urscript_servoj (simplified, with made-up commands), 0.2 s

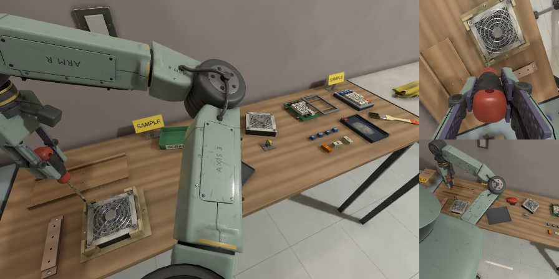R joints 31 107 -63 109 -64 107 -160, 583 192 227, 0 0 -100, -92 40 0, 31. Torso joints 607. Base. Head -20 44. Camera 233 -28 540, 68 -25 -69, -34 -94 0
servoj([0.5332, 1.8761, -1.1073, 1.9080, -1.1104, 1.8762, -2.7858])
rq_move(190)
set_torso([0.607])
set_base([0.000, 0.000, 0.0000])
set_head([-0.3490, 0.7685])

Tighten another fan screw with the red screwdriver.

servoj([0.5414, 1.8605, -1.1251, 1.9257, -1.1192, 1.8593, -2.7559])
rq_move(209)
